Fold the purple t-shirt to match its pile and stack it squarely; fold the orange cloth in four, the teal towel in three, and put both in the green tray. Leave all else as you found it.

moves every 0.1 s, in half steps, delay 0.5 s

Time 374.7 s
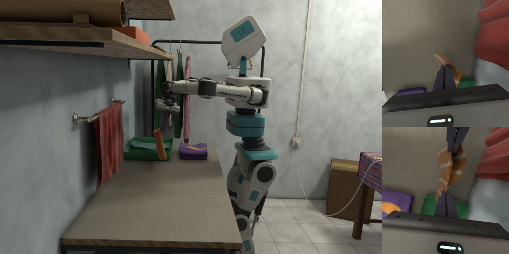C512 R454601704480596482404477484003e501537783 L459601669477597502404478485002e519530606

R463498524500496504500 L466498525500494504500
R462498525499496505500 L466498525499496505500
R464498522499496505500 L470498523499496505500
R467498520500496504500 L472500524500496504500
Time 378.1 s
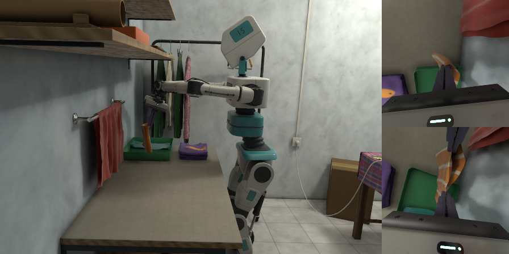C512 R431600738472594481406469484003e511539795 L437600704469595502406469484002e505533644

R500500496502500499500 L500500496
hold
hold
hold
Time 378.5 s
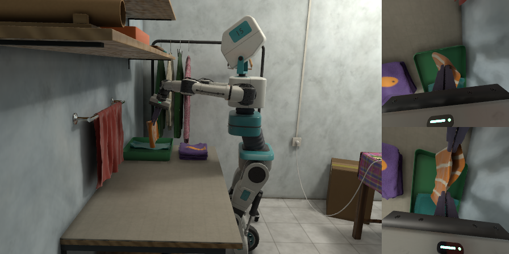C512 R441600767469594486405468501003e530539809 L440600732469595507405469501002e496533661

hold
hold
hold
hold
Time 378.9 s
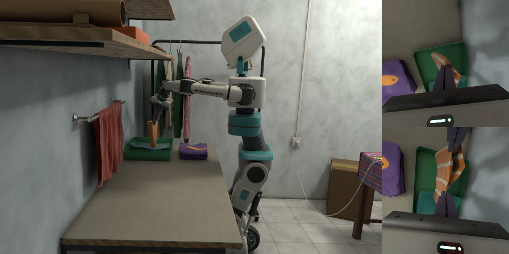C512 R441600767469594487405469501003e530539808 L440600732469595507405469501002e496533660

hold
hold
hold
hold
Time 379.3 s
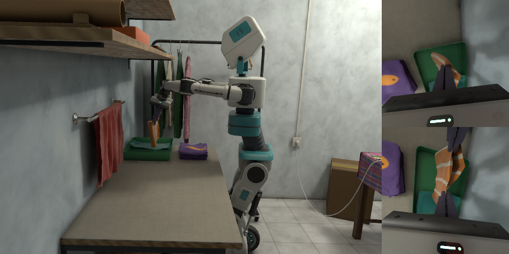C512 R441600767469594486405469501003e530539808 L441600732469595507405469502002e496533660

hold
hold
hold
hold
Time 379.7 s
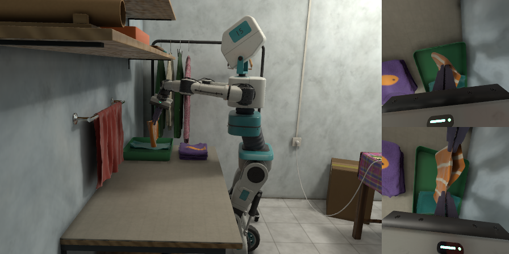C512 R441600767469594486405469501003e530539808 L441600732469595507405469502002e496533660

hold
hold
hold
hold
